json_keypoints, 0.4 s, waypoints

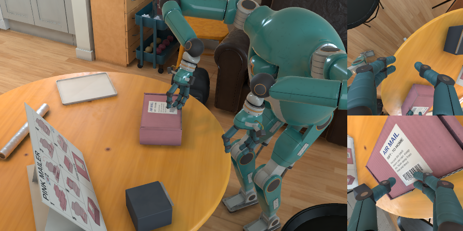R 499 -76 100, 43 17 -89, -82 -34 -46, 37, tips 0 -29 146, 12 25 146, -12 26 146. L 472 293 162, 20 -4 -98, 96 -17 21, 40, tips 0 29 146, 12 -28 147, -12 -28 147. Base. Camera 1098 989 970, -39 -69 -60, -88 46 4
{"right": {"points": [447.4, -97.1, 206.3, 522.5, -66.9, 113.2, 475.8, -86.0, 86.7], "thumb": [0.0, -28.6, 145.6], "index": [11.5, 25.2, 145.7], "middle": [-11.5, 25.7, 146.0]}, "left": {"points": [447.7, 297.6, 279.5, 500.8, 288.3, 168.2, 443.4, 298.5, 156.0], "thumb": [0.0, 28.8, 145.5], "index": [11.5, -27.7, 146.7], "middle": [-11.5, -28.1, 146.5]}, "base": [0.0, 0.0, 0.000]}

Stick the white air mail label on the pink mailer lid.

{"right": {"points": [449.0, -98.2, 204.2, 526.9, -66.7, 112.8, 474.9, -88.0, 83.2], "thumb": [0.0, -28.7, 145.6], "index": [11.5, 32.9, 147.5], "middle": [-11.5, 31.1, 147.8]}, "left": {"points": [448.6, 297.9, 279.3, 502.0, 288.5, 168.1, 443.8, 298.8, 155.7], "thumb": [0.0, 28.6, 145.4], "index": [11.5, -28.5, 146.4], "middle": [-11.5, -27.7, 146.5]}, "base": [0.0, 0.4, 0.000]}
